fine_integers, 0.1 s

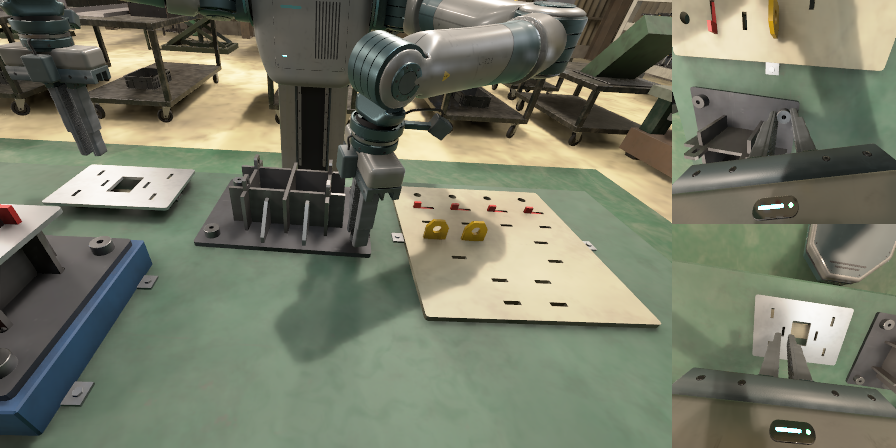R 508 -380 92, 0 0 -100, 1 100 0, 13. L 644 110 26, -10 -2 -99, 97 22 -11, 24. Camera 1072 51 358, -80 4 -60, 1 100 6
50791,-38038,9200,-120,-31414,-68,1252,64372,10966,2566,-19213,-23995,1284,2445

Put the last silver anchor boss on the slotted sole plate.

50813,-38053,9205,-121,-31416,-47,1252,64464,10942,2076,-19126,-23996,1286,0
